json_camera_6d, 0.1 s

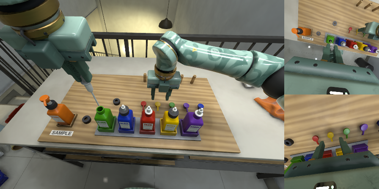R 75 10 478, 0 65 76, 100 5 -5, 48. L -138 -43 267, 1 46 89, 100 4 -3, 12. Base. Head 2 50. Camera 464, 0 -64 -77
{"right": {"position": [0.075, 0.010, 0.478], "rotation": [0.065, -0.759, 0.648, 0.998, 0.046, -0.046], "gripper": 0.048}, "left": {"position": [-0.138, -0.043, 0.267], "rotation": [0.049, -0.887, 0.460, 0.999, 0.037, -0.034], "gripper": 0.012}, "base": [0.000, 0.000, 0.000], "head": [0.036, 0.874]}

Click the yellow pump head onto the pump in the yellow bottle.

{"right": {"position": [0.072, 0.019, 0.497], "rotation": [0.038, -0.765, 0.642, 0.999, 0.031, -0.023], "gripper": 0.048}, "left": {"position": [-0.139, -0.041, 0.267], "rotation": [0.051, -0.883, 0.467, 0.999, 0.040, -0.033], "gripper": 0.009}, "base": [0.000, 0.000, 0.000], "head": [0.035, 0.874]}
